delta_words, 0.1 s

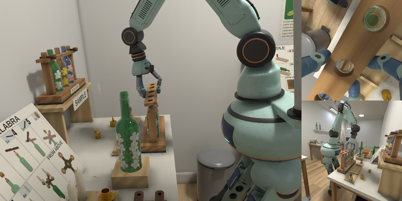R -28 299 1039, 19 98 0, -98 19 3, 50, tips 0 -41 147, 23 18 145, -23 18 145. Base. Camera 507, -2 31 95, 100 6 0

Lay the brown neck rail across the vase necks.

R right 1 down 1 tipaway 0 close 15t500514497i496493498m505492498 B500500500
